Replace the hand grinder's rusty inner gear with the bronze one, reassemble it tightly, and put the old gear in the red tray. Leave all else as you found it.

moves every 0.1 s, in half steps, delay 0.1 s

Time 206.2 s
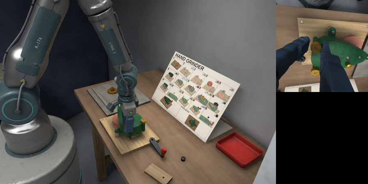C533 R489666441497599513483487598030e454516419

R512496497501614498500
R511496496501602498500
R509496495501592498500
R508498492501584498500
R506498492501578498500
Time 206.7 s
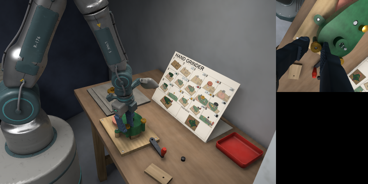C533 R493666440509599510568486572030e451515419

R501498492500574500500
R499498491500572500500
R498500488500574500500
R497500488500574500500
R496500489500564500480
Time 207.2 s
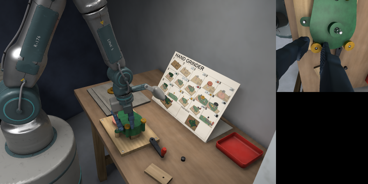C533 R494666438514599503598486516030e450515421

R496498494498538499500
hold
hold
hold
hold
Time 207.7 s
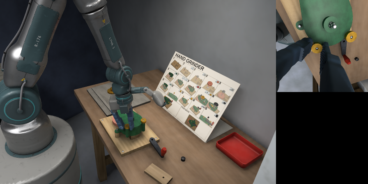C533 R493666437514599499599486494023e450515422

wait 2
R497496503500472500500
R498496506500442500500
R497496507500426500500
R495496507500426500500
R495496507500428500500
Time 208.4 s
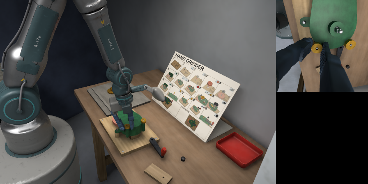C533 R493666438513599503596486524023e451515421

R493496506500428500500
R493496506498428499500
R491496505498420499500
R489496504500410500500
R488496503500402500500
